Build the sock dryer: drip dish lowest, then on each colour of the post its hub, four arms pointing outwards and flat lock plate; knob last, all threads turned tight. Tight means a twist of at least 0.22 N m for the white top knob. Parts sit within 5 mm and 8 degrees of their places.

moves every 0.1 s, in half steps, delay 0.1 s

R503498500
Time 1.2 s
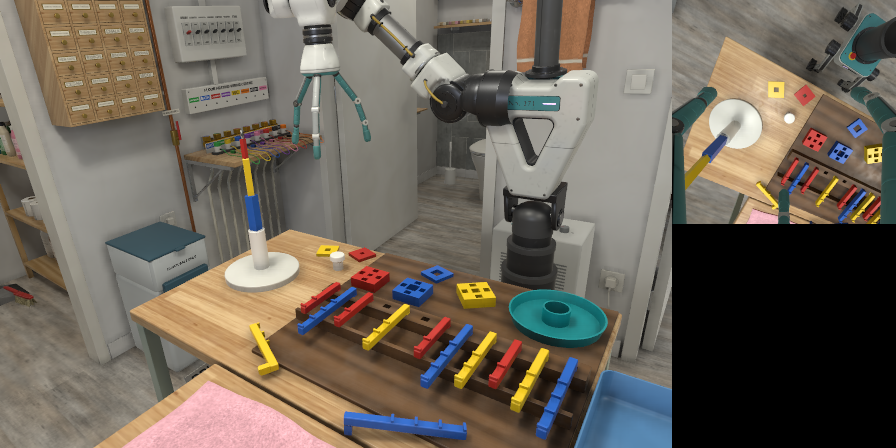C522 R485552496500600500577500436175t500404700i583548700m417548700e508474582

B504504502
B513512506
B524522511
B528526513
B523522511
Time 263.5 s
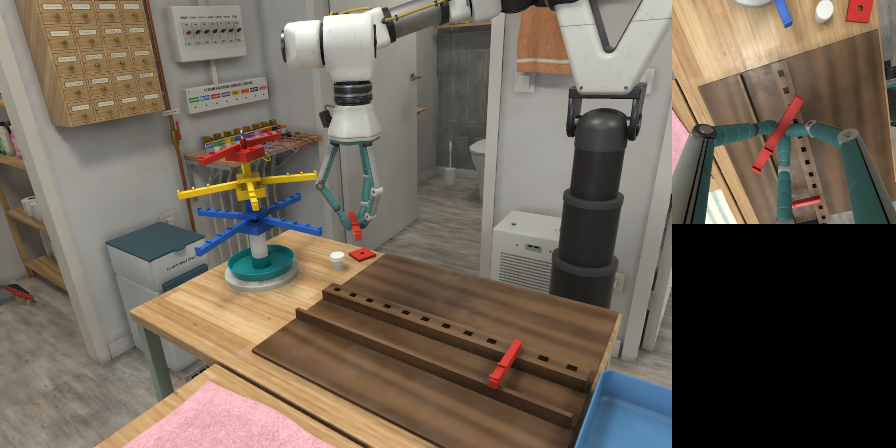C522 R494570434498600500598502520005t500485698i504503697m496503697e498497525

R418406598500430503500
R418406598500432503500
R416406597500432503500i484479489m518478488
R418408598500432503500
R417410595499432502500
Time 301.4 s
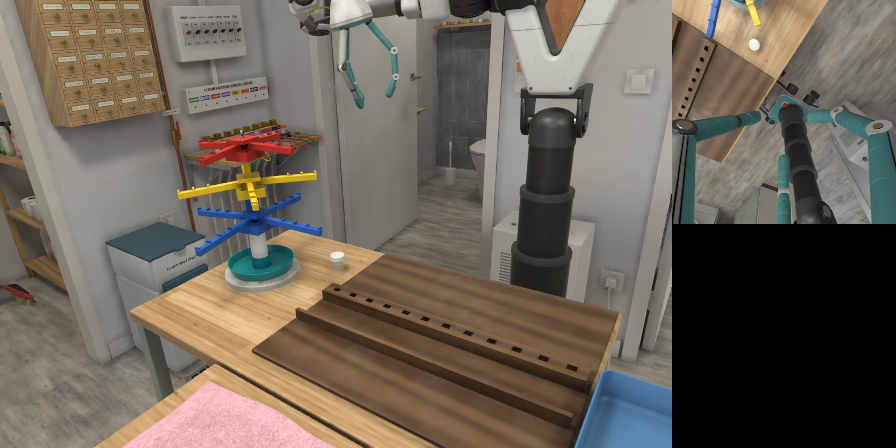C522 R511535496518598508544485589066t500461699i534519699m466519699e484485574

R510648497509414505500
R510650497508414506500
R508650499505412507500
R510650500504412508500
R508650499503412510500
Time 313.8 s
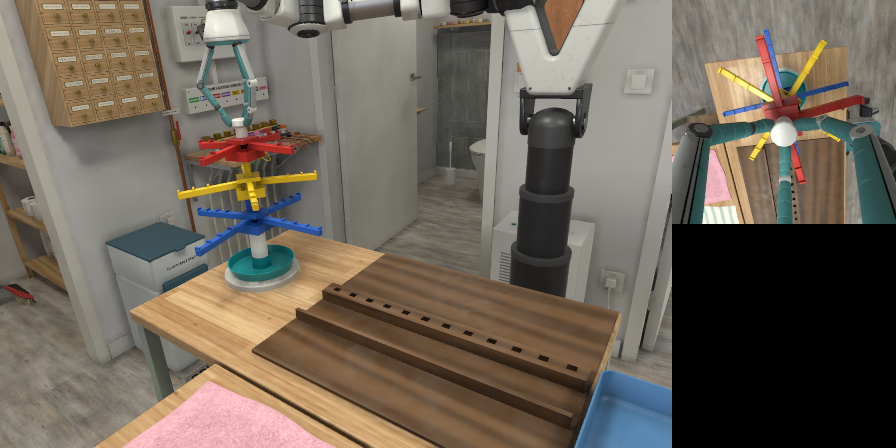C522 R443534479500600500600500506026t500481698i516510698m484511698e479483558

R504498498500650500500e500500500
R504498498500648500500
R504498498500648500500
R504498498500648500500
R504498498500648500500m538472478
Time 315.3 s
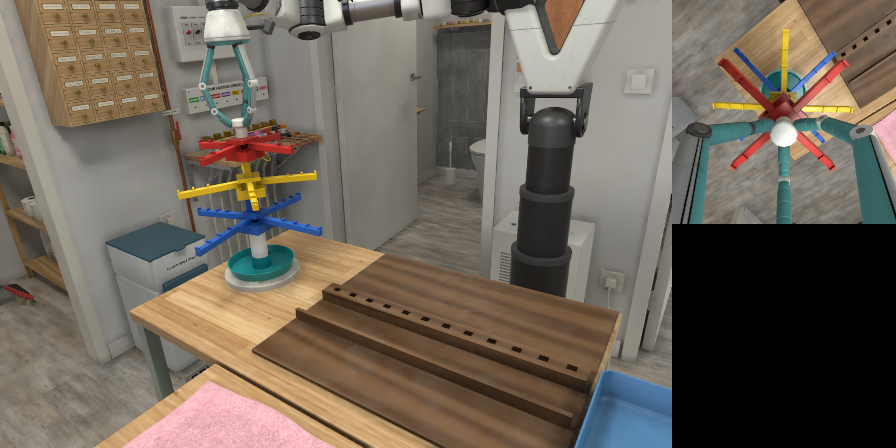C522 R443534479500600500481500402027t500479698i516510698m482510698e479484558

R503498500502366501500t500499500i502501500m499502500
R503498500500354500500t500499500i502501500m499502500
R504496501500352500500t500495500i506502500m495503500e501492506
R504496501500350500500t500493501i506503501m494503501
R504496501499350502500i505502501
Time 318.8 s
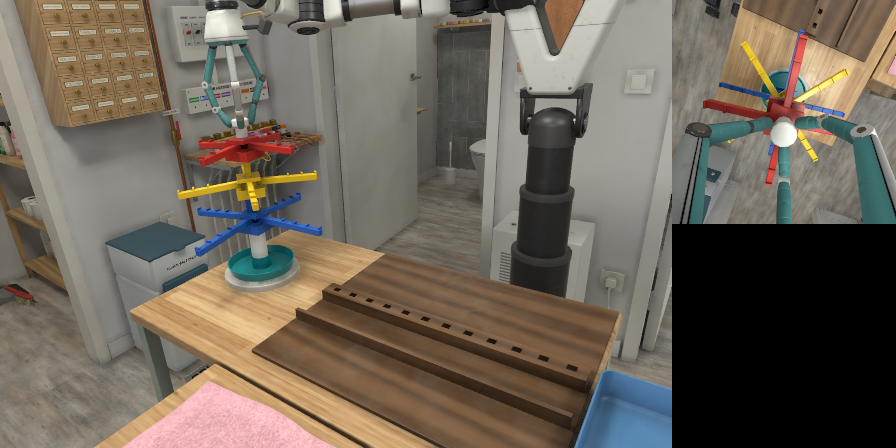C522 R443534479501600500426500433031t500478700i518510700m481511700e479481558

R504498501502600501500t500525490i468483485m532481485
R504498501502632501500t500533486i460478479m540475479
R504496501502644501500t500533486i459478478m540474478
R504496501499648502500t500532487e501496506
R504496501499648502500m540473478
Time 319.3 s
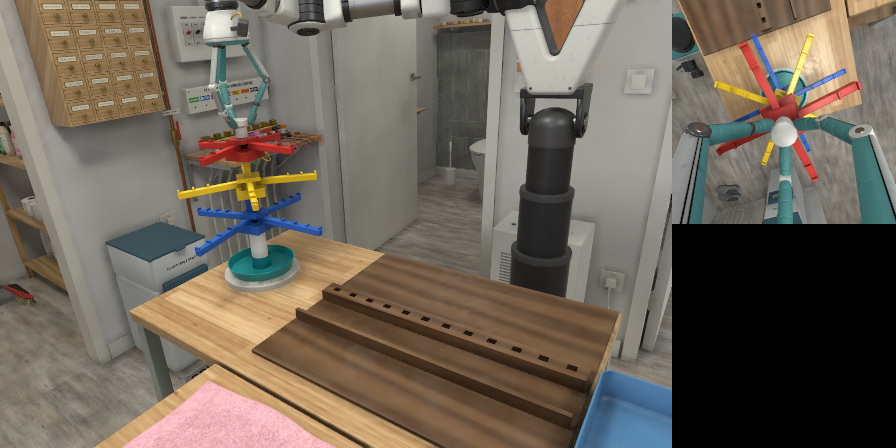C522 R443535479500600501401500514026t500481698i516510698m484511699e479482558

R504496501499648502500
R504496501500648500500i459477478
R504496501500648500500
R504496501500650500500m539472477
R504496501500648500500
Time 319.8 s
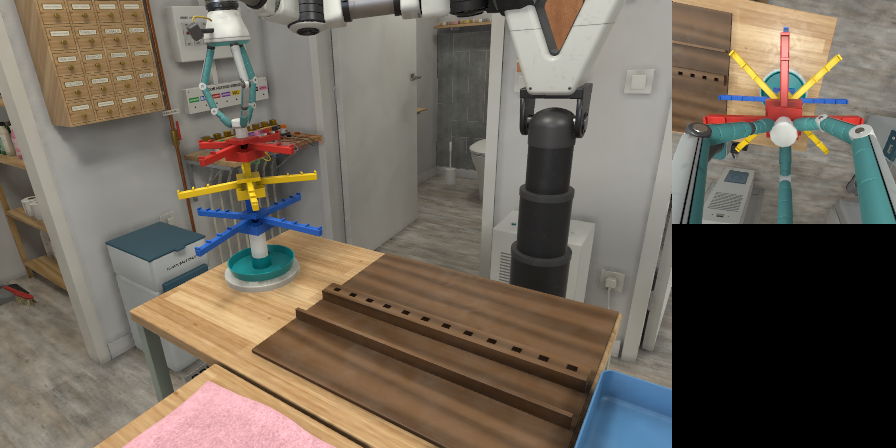C522 R443535479500600500467500594026t500481698i516509698m484511699e479482558

R504496501500648500500
R506496499500648500500
R506496499499648502500
R506496499499648502500
R506496499500648500500
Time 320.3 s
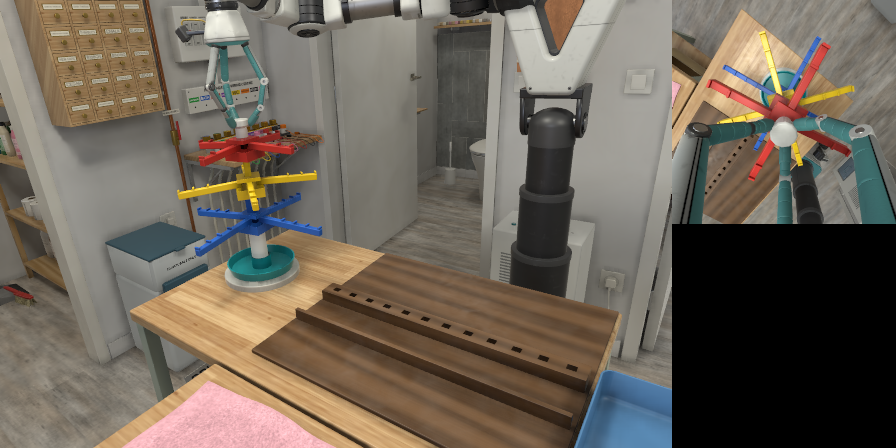C522 R443535479500600500568500573026t500480698i516509698m484511699e479483558

R504496498500648500500t500531488m538471478e500498500
R504496498500648500500
R504496498500648500500
R504496498500650500500
R504496498500650500500
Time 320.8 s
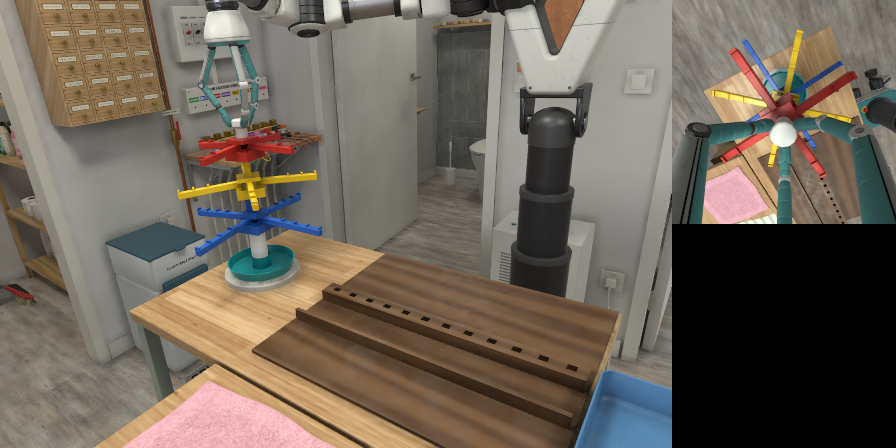C522 R443535479500600500599500484026t500480698i516509698m484511699e479483558

R504496498502648501500
R504496498502648501500
R503496500500648500500
R503496500499648502500
R503496500499640502500
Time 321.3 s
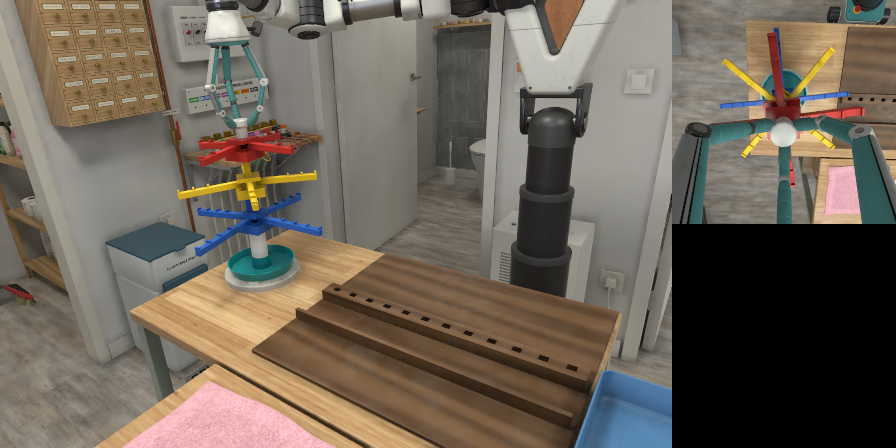C522 R443535479500600500520500402026t500480698i516509698m483510699e479484558

R503496500500600500500
R503496500500554500500m538470478
hold
hold
hold
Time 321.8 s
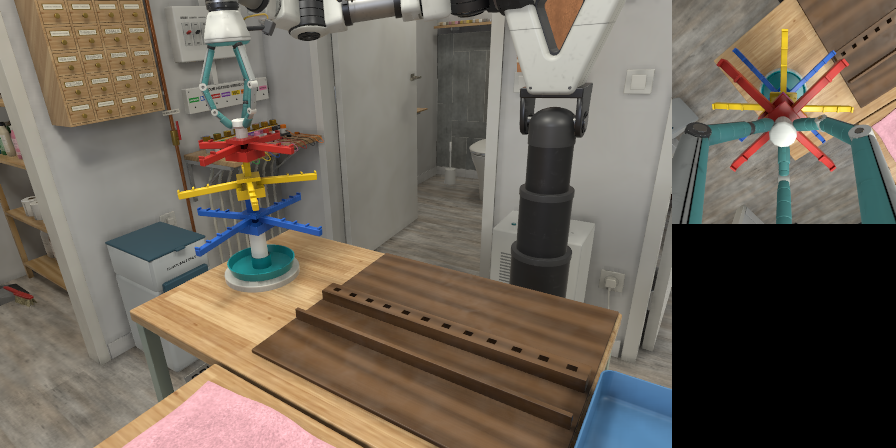C522 R443535479500600500476500403026t500480698i516509698m483510699e479485558

R503496500500496500500t500524492i469483486m530478485
R502496501500484500500t500508497i489494496m511492496
R503496500500442500500t500499500i501500500m500501500e500494503
R502496501500398500500t500499500i501500500m499501500
R503498502500366500500t500499500i501501500m499501500
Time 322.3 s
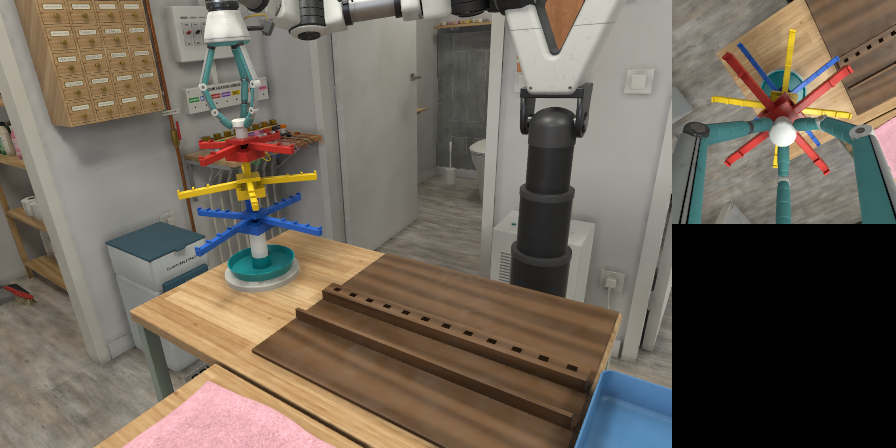C522 R443535479500600500503500400030t500477698i518511699m481510699e479484558

R504498501500356500500t500499500i501501500m498501500
R504498501500352500500t500494500i506502500m494504500
R503496500500350500500t500493501i508503500
R504496501499350502500
R504496501499350502500t500499501
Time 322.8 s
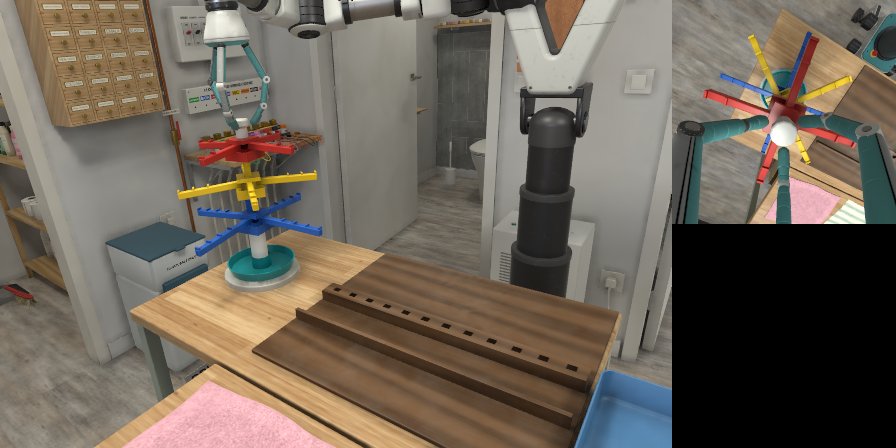C522 R443535479501600500584499446044t500471699i524514699m475514699e479484558

R504498501499352502500
R504498501500352500500
R503498500500352500500t500499500e500492503
R504498498500350500500t500499500
R503496500499350502500m499501500
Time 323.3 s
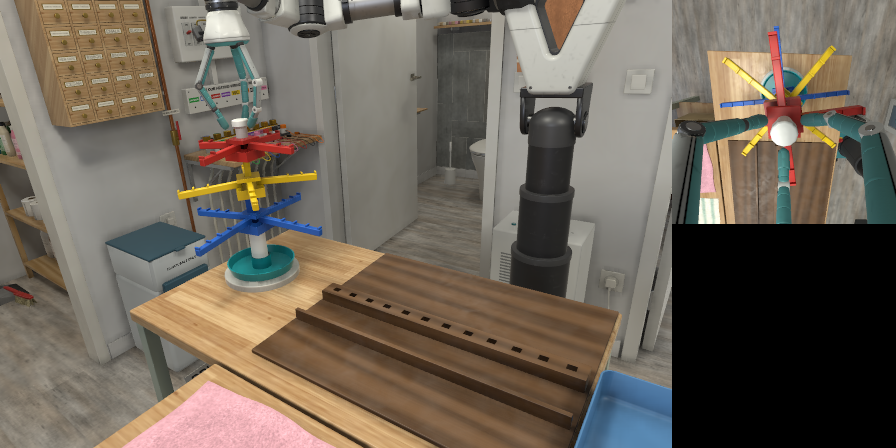C522 R443535479501600500580499560047t500470699i526515699m475514699e479483558

R504496501499350502500
R504496501499352502500
R504498501500352500500
R504498501500352500500
R504498501500350500500
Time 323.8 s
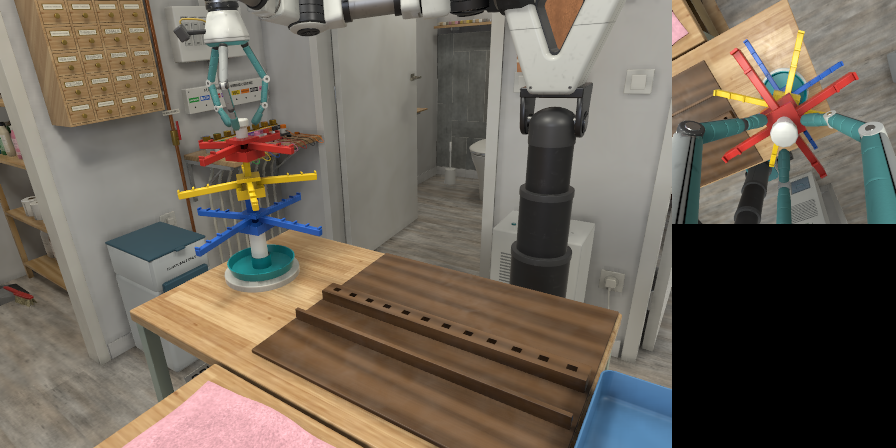C522 R443535479500600500483500599047t500470699i526515699m474515699e479482558

R504496501500350500500
R504496501500350500500
R506496499500352500500
R504498498500352500500
R503498500500352500500
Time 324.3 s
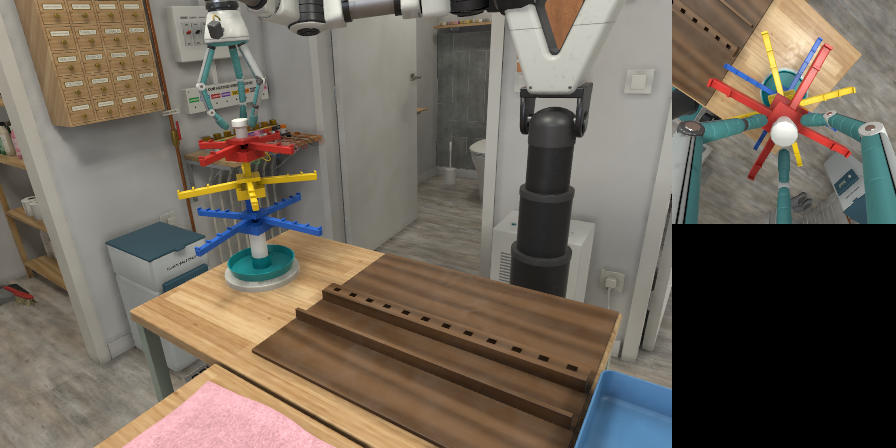C522 R443535479500600500408500540047t500470699i526515699m474515699e479482558

R503496500500350500500
R504496501500350500500e501492506
R504496501500358500500
R504496501500400500500
R504496501500448500500
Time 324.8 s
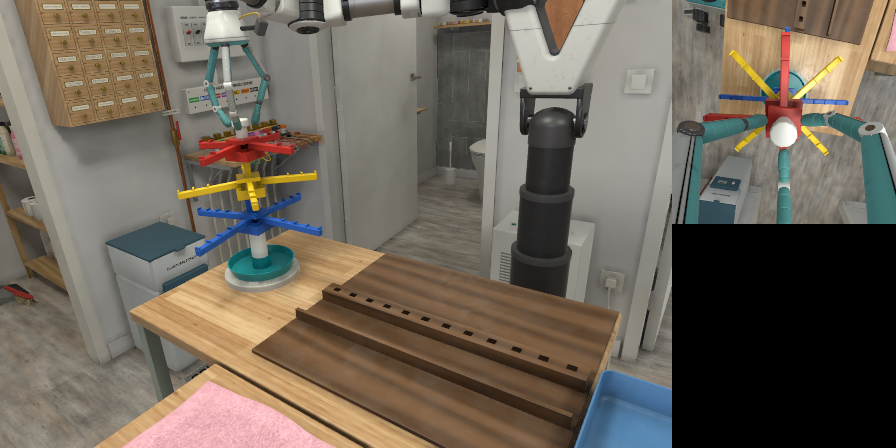C522 R443535479500600500421500438047t500470699i526515699m474515699e479481558

hold
R503498500
hold
Rt500502500i498499500m502499500
R504498501500502500500t500508500i494496500m506496500
R504496501500506500500t500511500i490495500m510494500
R504496501500512500500t500506500i495497500m505497500
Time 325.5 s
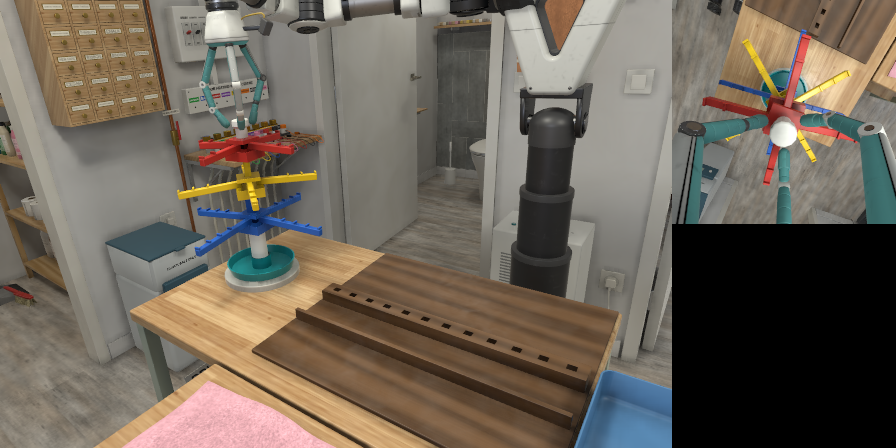C522 R443535479500600500430500428043t500473699i524514699m476514699e479481558

R504496501500522500500t500508498i490494497m510494497
R503498500500560500500t500520492i476486489m525485489
R503498500500600500500t500532486i461478480m539477480
R503496500499632502500t500533486i459478479m540476479
R503496500499644502500t500532487i460479480
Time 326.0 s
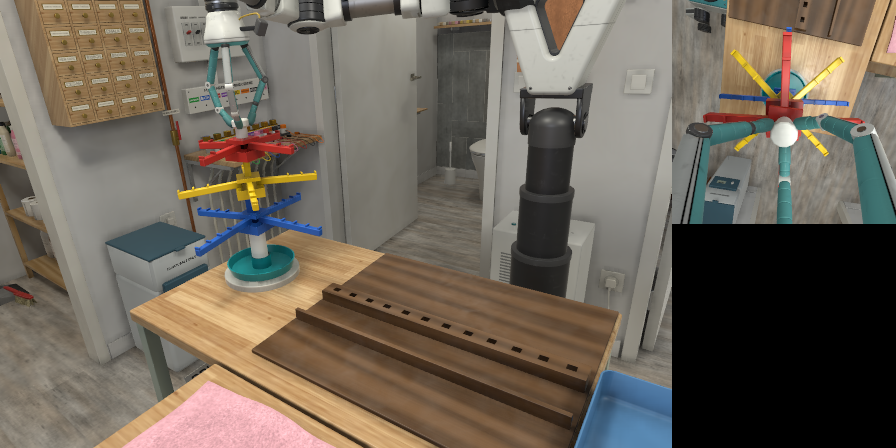C522 R443535479501600500408501462026t500481698i518509698m483511698e479481558

R503496500500648500500t500531487m538475479
R503496500500648500500i460480480
R503496500500648500500
R503496500500648500500
R504496501500648500500
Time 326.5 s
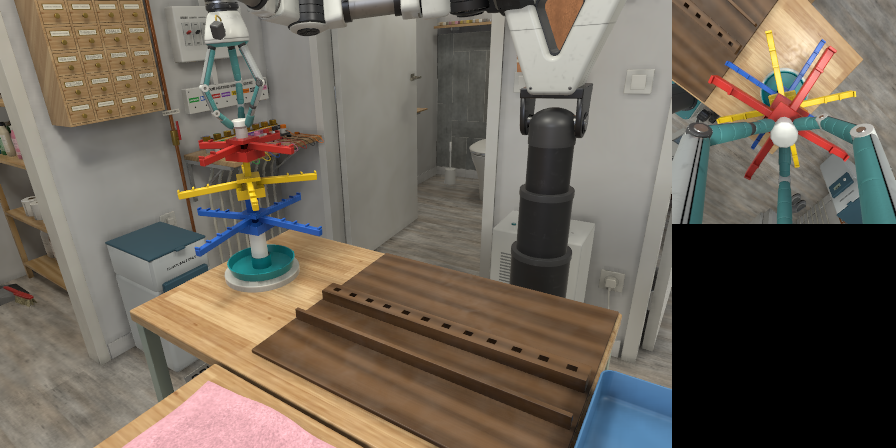C522 R443535479500600500423500563026t500481697i517509698m483511698e479482558

R504496501500648500500e500498503
R504496501500648500500
R504496501500648500500t500530488i459480480m538473479
R504496501500648500500
R504496501500648500500
